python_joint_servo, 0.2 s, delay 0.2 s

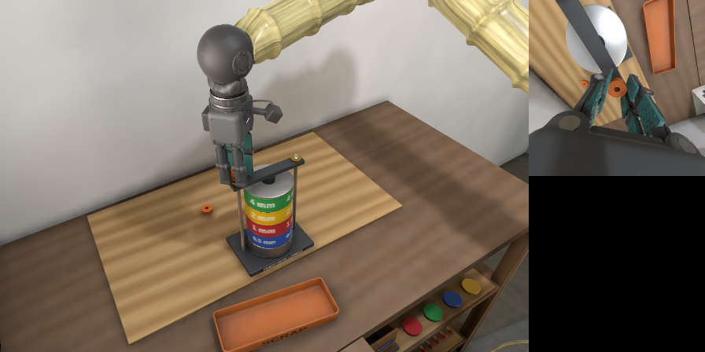R joints 124 44 62 105 113 82 -122, 722 -204 266, 0 0 -100, 9 100 0, 26. Torso joints 596. Base. Camera 552 348 748, 16 -74 -65, -98 -18 -3
arm.servo_j([2.171, 0.776, 1.079, 1.827, 1.967, 1.425, -2.132])
arm.gripper.move(0.026)
torso.move(0.596)
base.move(0.000, 0.000, 0.000)

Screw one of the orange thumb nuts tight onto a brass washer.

arm.servo_j([2.180, 0.772, 1.065, 1.826, 1.973, 1.417, -2.023])
arm.gripper.move(0.014)
